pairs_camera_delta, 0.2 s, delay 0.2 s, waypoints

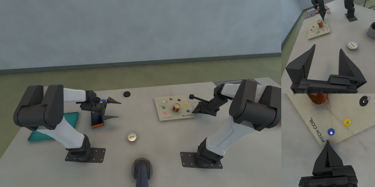R 354 126 727, -24 60 76, 19 -74 64, 0. L -128 93 617, 94 21 26, -13 95 -30, 75. Camera 645, 0 -68 -73

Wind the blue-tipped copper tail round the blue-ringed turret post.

R: position x=-4 y=+2 z=-2 | L: position x=+0 y=+0 z=+0
